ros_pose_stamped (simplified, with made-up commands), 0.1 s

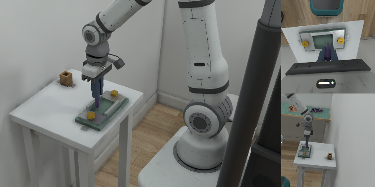R 444 23 89, 0 1 -100, -10 99 0, 15. Base. Camera -211 815 803, 43 -70 -57, -83 -55 5
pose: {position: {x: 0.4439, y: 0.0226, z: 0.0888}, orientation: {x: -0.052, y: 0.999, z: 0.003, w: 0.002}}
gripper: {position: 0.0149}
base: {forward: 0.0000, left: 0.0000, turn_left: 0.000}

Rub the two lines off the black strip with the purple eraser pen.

pose: {position: {x: 0.4512, y: -0.0296, z: 0.0866}, orientation: {x: -0.052, y: 0.999, z: 0.000, w: 0.001}}
gripper: {position: 0.0000}
